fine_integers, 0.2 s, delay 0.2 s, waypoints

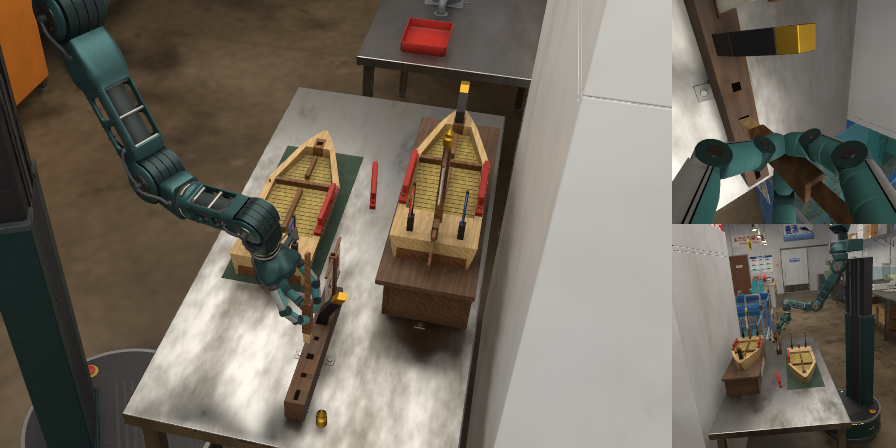R 447 -371 160, 48 -33 -81, 30 -80 51, 8, tips 0 -6 149, 5 3 150, -22 13 152. Base. Camera 214 -1454 1294, 19 74 -64, 97 -23 2
44741,-37069,15960,25526,5930,5741,810,0,-574,14945,531,307,15010,-2180,1259,15184,0,0,0

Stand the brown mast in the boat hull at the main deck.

44658,-28823,18960,25648,867,4257,2834,0,1764,13142,-2738,-1576,11931,1519,-941,12481,1,0,3
